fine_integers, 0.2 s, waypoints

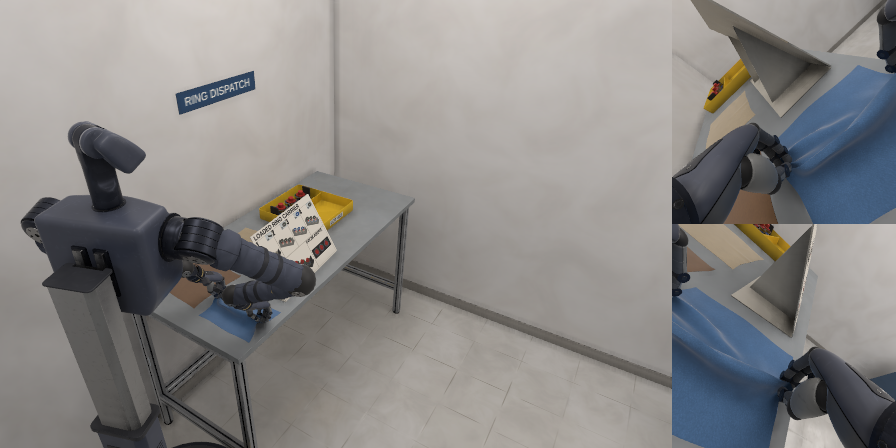R 394 -200 38, 2 -1 -100, 93 -37 2, 0, tips 14 48 120, 20 58 125, 4 56 124, -12 54 122, -28 56 109. L 484 2 39, 1 -1 -100, -89 46 -2, 0, tips 16 -48 121, 21 -60 125, 4 -56 123, -12 -54 122, -27 -56 109. Base. Camera -835 -792 1246, 84 20 -51, 23 -97 0
39353,-20016,3845,25836,17592,132,0,1402,4761,12021,2035,5766,12465,372,5594,12357,-1236,5367,12180,-2799,5583,10888,48357,160,3882,-16266,26797,-265,0,1553,-4765,12089,2073,-5960,12490,408,-5642,12347,-1248,-5440,12167,-2750,-5638,10934,0,0,0

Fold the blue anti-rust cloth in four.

39424,-20042,5369,25837,17581,136,0,1884,6934,10811,1972,4020,11736,456,5054,12128,-1237,5436,12181,-2791,5579,10890,48348,230,5349,-16272,26804,-245,52,1961,-7043,10808,1987,-4218,11748,455,-5052,12080,-1250,-5525,12169,-2709,-5713,10935,-3,0,1
